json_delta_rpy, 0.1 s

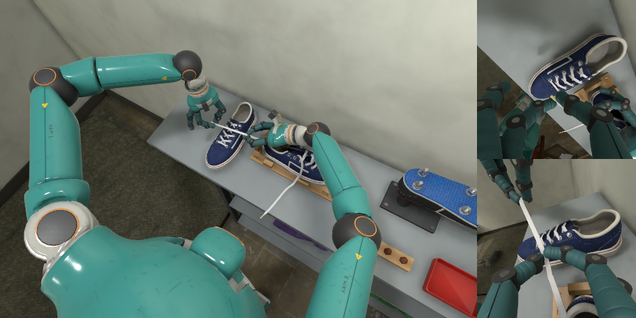R 514 161 884, -15 86 -48, 97 3 -26, 15, tips 0 -17 146, 12 -8 133, -12 37 146. L 471 266 944, 1 -10 -99, 78 -62 7, 30, tips 0 7 144, 12 -72 146, -12 -6 146. Base. Camera 144 -131 1693, 31 31 -90, 54 -84 -10

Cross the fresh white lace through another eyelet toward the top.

{"right": {"grip": 0.11}, "left": {"grip": 0.24, "thumb": {"thumb_x": 0.0, "thumb_y": 3.3, "thumb_z": 0.5}, "middle": {"middle_x": 0.0, "middle_y": -2.9, "middle_z": 0.7}}}
